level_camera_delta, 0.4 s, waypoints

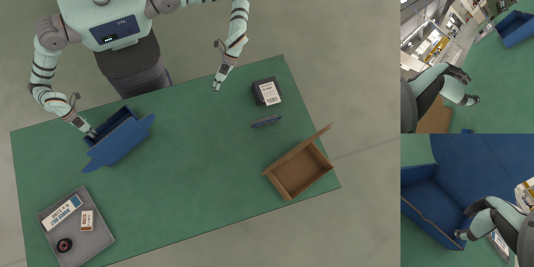R -488 1115 299, 0 100 0, 67 0 -74, 40, tips 13 13 104, 18 65 106, 3 66 105. L 79 1017 472, -7 98 -16, 40 17 90, 36, tips 12 -14 105, 18 -64 105, 4 -63 105. Base. Camera 1259, 0 97 25, 100 0 0

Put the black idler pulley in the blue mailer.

R500500500500500500501t500500500i500500500m500500500 L501500500t500500500i500500500m500499500 B485469538
